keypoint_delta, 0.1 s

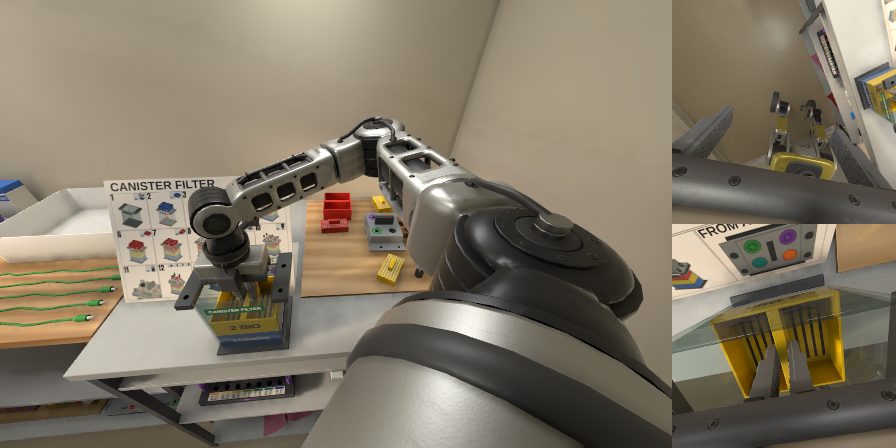R -179 396 269, 0 100 0, 100 0 9, 11. L -365 87 -42, 0 100 0, 59 0 81, 110. Base. Head -54 38. Camera 504, 0 61 79, 100 0 0

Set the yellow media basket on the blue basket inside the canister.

R499500500491500499513500501 L500500500 B500500500 E500500
